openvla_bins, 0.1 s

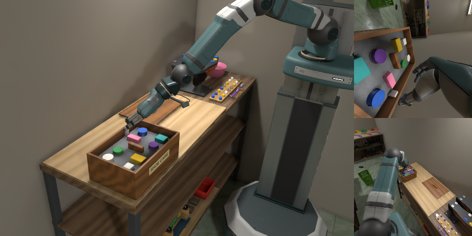R -151 14 1177, -61 50 61, -47 39 -79, 63, tips 15 1 126, 16 95 127, 4 63 115. Base. Camera 774, 4 -87 -50

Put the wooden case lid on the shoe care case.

128 128 128 128 128 128 255 128 128 128 128 128 128 128 124 129 128 128 128
